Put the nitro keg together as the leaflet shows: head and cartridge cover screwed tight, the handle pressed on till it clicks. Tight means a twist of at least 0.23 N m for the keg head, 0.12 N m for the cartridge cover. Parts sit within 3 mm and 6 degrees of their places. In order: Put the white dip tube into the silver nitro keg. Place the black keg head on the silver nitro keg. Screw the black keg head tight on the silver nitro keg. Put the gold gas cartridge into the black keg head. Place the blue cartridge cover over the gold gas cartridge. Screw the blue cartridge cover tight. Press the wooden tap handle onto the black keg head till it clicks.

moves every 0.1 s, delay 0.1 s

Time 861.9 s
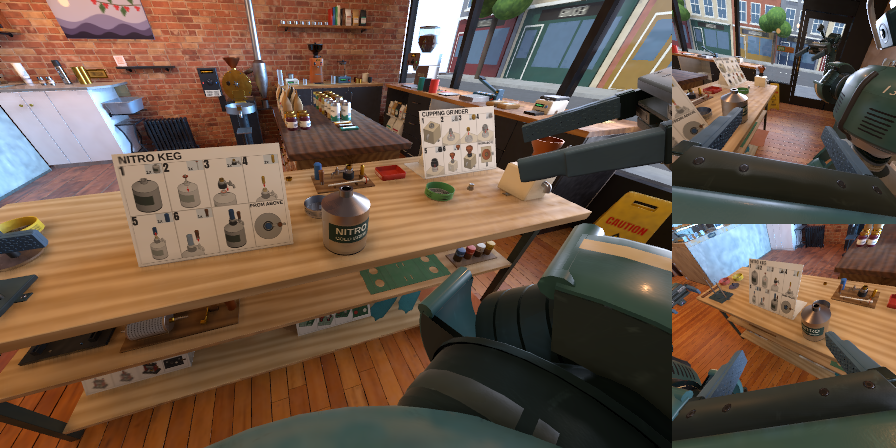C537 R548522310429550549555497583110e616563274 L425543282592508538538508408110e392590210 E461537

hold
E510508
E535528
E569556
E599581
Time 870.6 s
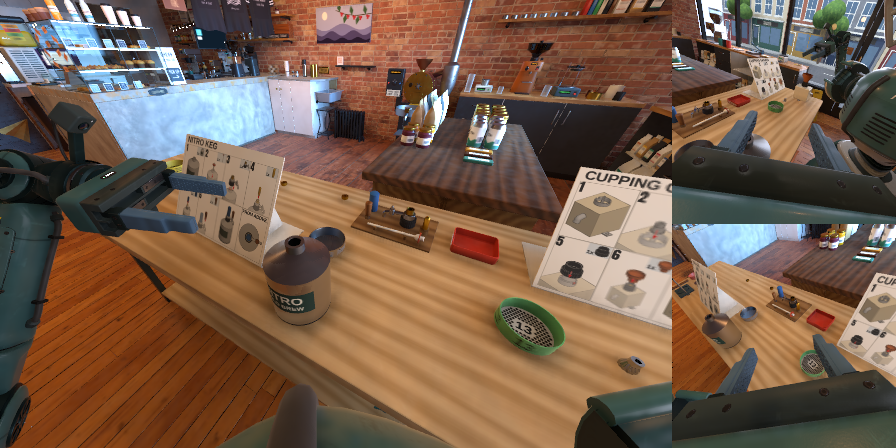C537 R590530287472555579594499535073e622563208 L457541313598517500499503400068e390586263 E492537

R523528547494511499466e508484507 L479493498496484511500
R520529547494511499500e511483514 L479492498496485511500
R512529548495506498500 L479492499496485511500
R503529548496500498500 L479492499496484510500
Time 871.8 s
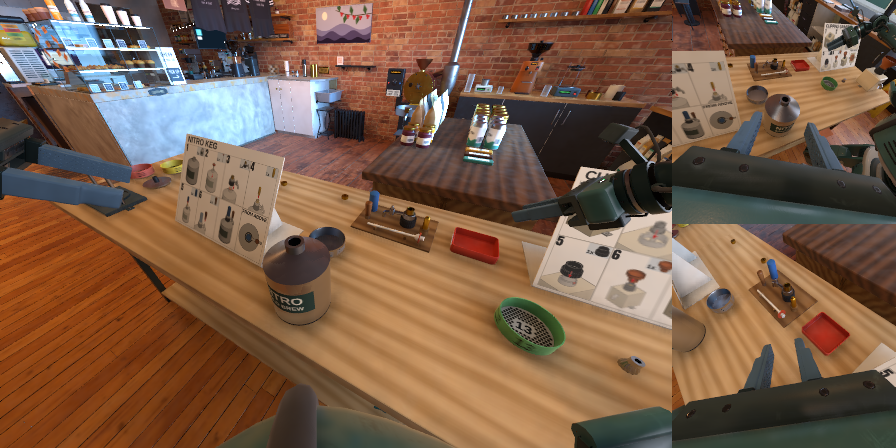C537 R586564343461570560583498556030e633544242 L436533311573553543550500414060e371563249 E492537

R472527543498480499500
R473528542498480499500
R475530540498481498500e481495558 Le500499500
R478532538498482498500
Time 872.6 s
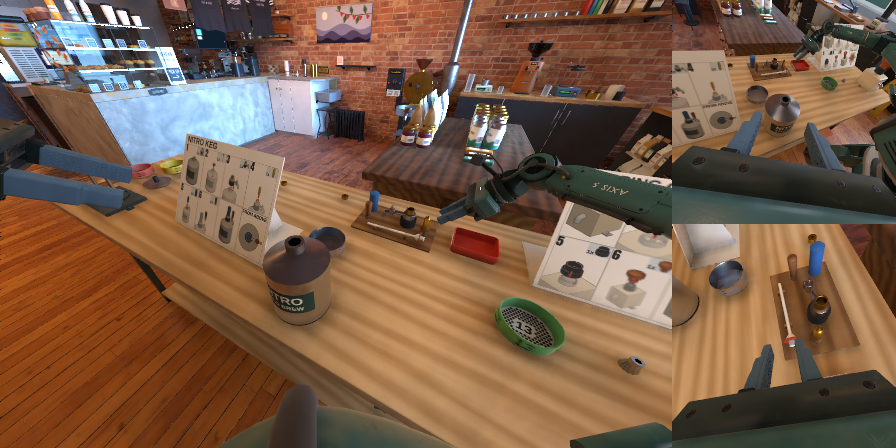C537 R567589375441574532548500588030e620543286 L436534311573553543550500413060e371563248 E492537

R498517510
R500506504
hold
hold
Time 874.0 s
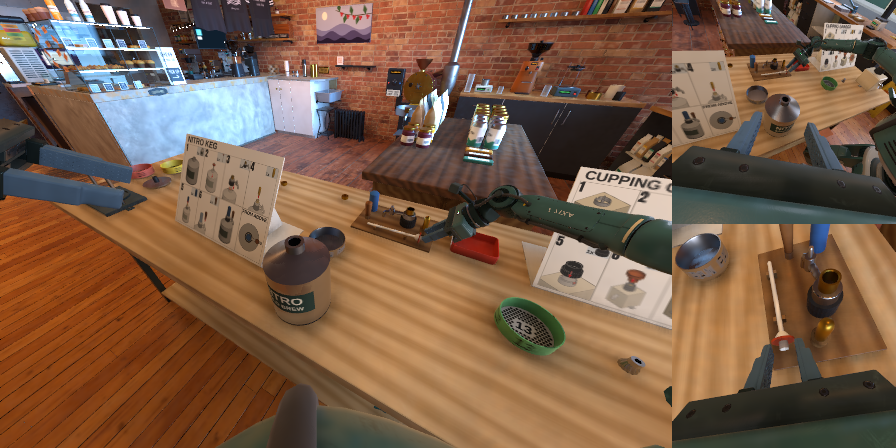C537 R564609379441574532548500588030e616550291 L436534311573553543550500413060e371563249 E492537

hold
hold
R500500500500500500477
hold
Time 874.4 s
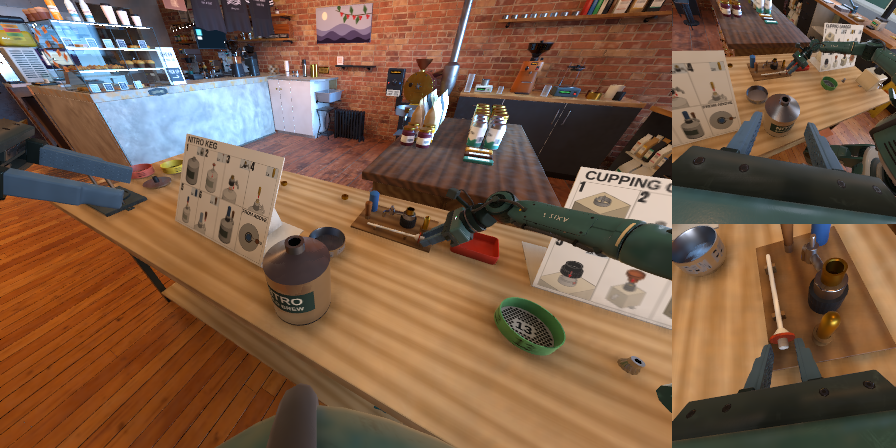C537 R563612379441574532548500588030e615551291 L436534311573553543550500413060e371563248 E492537

hold
hold
hold
hold
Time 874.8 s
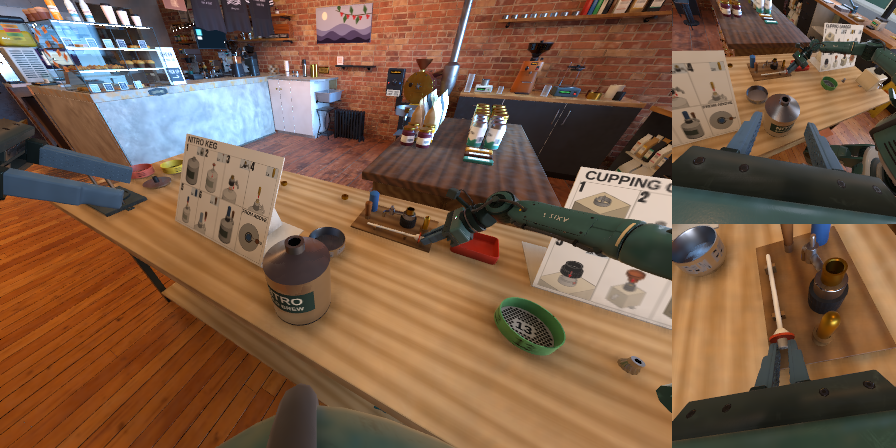C537 R563612379441574532548500588012e615551291 L436534311573553543550500413060e371563248 E492537

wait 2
R500485500
R499470500
R496460499499503499500
R492460496496506498500e504479497
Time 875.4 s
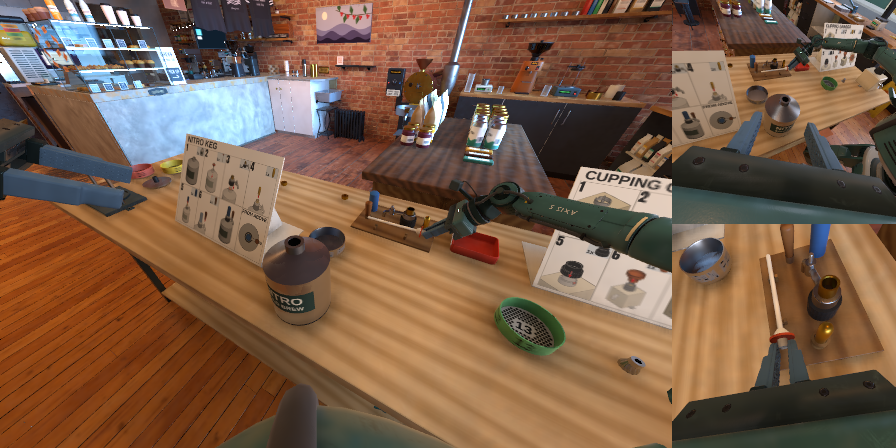C537 R563604379441575532548500588012e616549291 L436534311573553543550500413060e371563248 E492537

R490466494493510497500e501478499 Le502502503
R488474493490513496500
R487480493489515495500
R485480492489515494500
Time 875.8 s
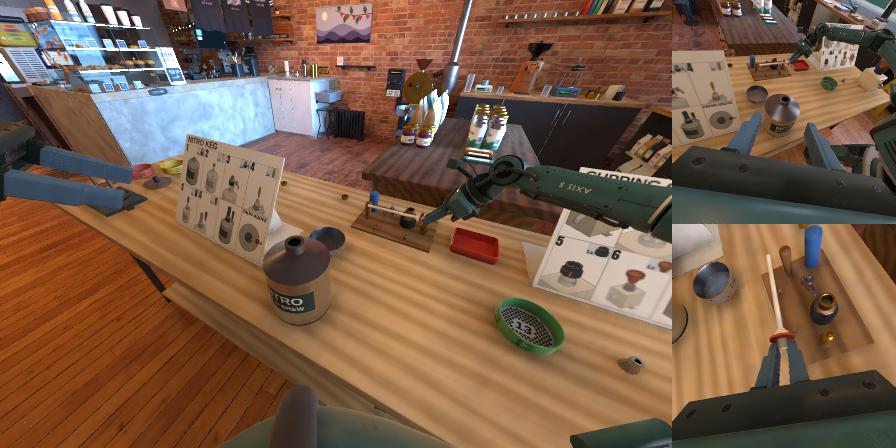C537 R559591376451581532561506579012e617541290 L436534311573553543550500413060e372564249 E492537

R485480491488515494500
R484480490488515495500
R485481490488516495500
R485481490489516495500
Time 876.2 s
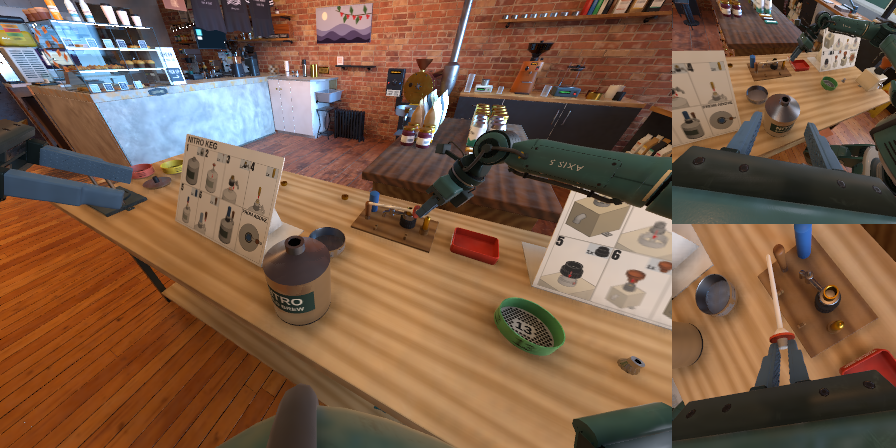C537 R553583372465590527578512562012e614534293 L436534311573553543550500413060e372564249 E492537

R484480490489515494500
R484481490488515494500
R484480490488515495500
R484480490489515495500e479479511
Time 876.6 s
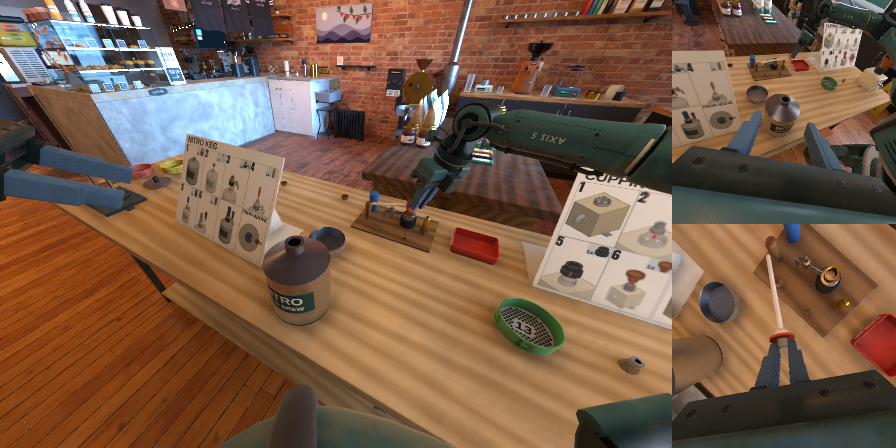C537 R547575368478596518590513541012e607527298 L436534311573553543550500413060e372564249 E492537

R484480489489515494500
R484480489489515494500
R484481488488515494500
R484481488488515495500
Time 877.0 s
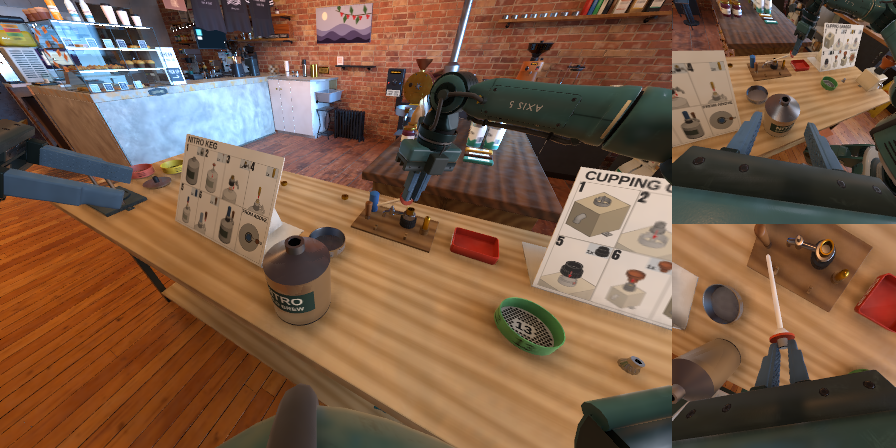C537 R541566363489599507598509518012e598519303 L436534311573553543550500413060e372564249 E492537

R483481488489515495500
R482480488489516495500
R481480488489516497500
R480480488490515500500
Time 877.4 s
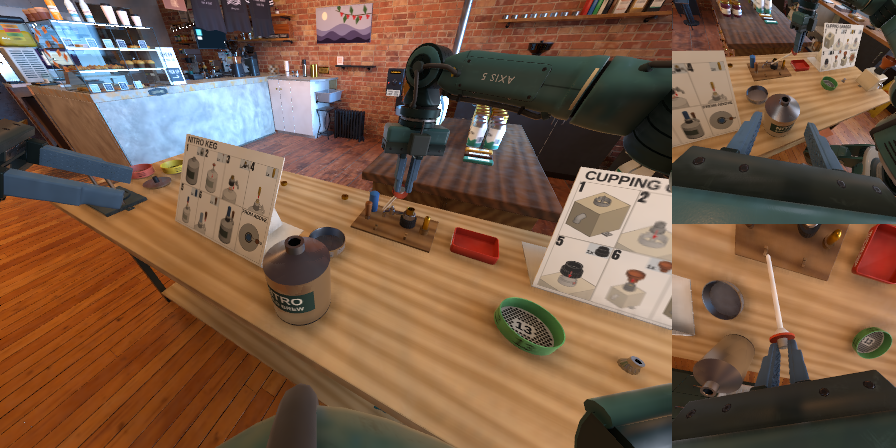C537 R534558358497600492600503495012e587513307 L436534311573553543550500413060e372564249 E492537

R479479488491516504500
R477478487491516506500
R476477488491516507500
R475478488491516507500
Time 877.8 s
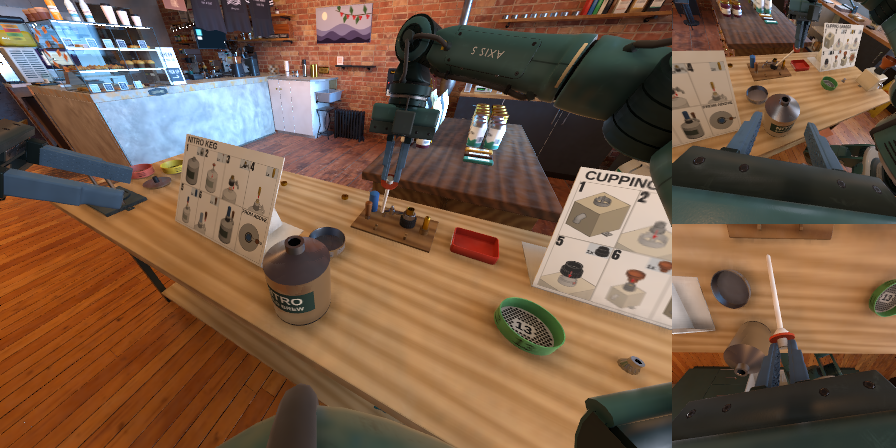C537 R525549352488597480596506472012e581510308 L436534311573553543550500413060e371564249 E492537

R475478488491517508500
R475479488491517508500
R476478488492517507500
R475478488492516507500
